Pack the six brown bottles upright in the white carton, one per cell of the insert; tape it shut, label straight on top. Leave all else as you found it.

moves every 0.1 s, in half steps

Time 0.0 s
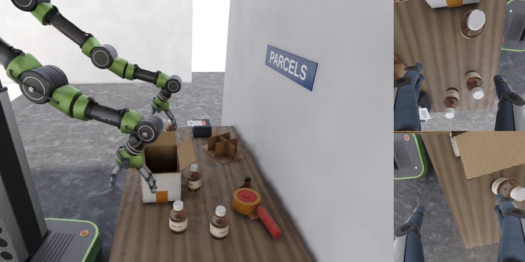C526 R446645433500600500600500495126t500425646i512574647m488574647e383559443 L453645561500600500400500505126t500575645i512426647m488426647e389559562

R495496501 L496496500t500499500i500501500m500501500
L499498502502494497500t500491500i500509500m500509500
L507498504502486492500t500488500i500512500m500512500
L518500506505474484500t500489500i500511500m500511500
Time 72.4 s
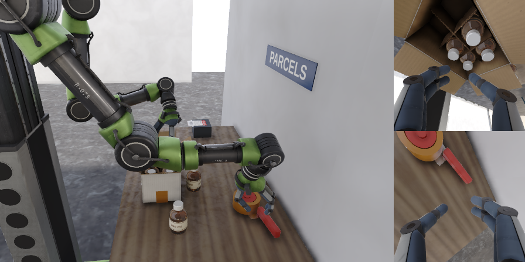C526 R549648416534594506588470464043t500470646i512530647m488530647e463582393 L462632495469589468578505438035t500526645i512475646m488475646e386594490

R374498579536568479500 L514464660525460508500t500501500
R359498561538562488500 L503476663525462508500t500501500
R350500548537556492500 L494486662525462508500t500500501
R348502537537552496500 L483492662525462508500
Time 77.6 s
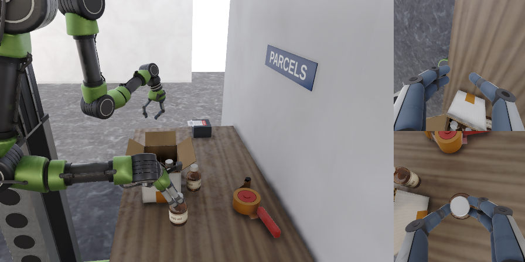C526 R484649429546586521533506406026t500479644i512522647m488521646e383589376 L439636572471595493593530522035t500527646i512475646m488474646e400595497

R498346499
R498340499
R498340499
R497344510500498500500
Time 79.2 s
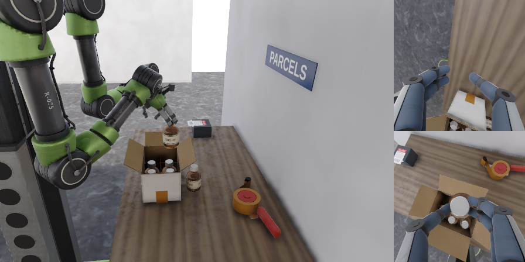C526 R472604487539587531555505416026t500479644i512522647m488521646e417595388 L439636572471595493593530522035t500527646i512475646m488474646e400595497

R466512654502480501500
R471530634503482499500
R477560601501486498500
R487582562
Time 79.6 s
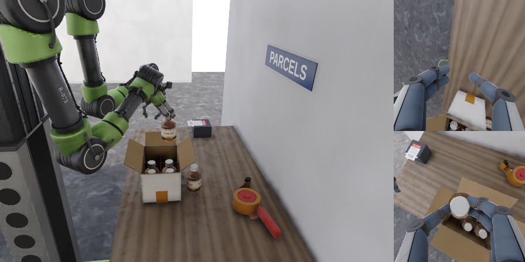C526 R468609508536587534562505422026t500479644i512522647m488521646e423594402 L439636572471595492593530522035t500527646i512475646m488474646e400595497

R493586528
R498570508502496501500
R499544497502498501500
hold
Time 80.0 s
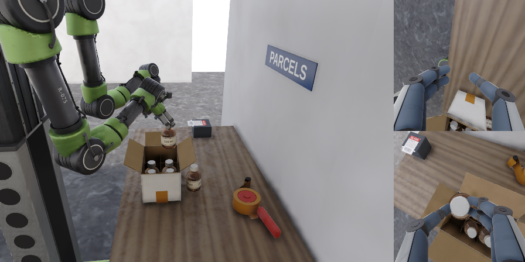C526 R467619510536587535563505423026t500479644i512522647m488521646e422594401 L439636572471595493593530522035t500527646i512475646m488474646e400595497

hold
R498500499
hold
hold
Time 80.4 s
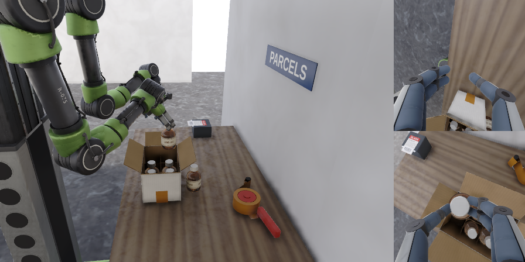C526 R467620510536586535563506423026t500479644i512522647m488521646e422594401 L439636572471595492593530522035t500527646i512475646m488474646e400595497

R498522496
R496548495
R494572494
R494582494
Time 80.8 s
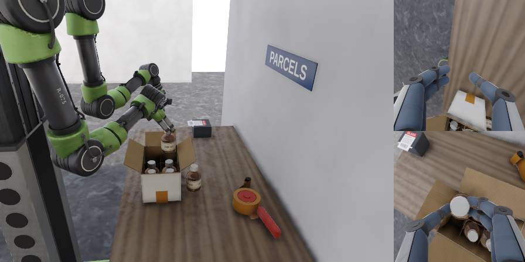C526 R467628510536587535563506423026t500479644i512522647m488521646e422594400 L439636572471595492593530522035t500527646i512475646m488474646e400595497

R494582494
R496580495
R498584496
R498592496
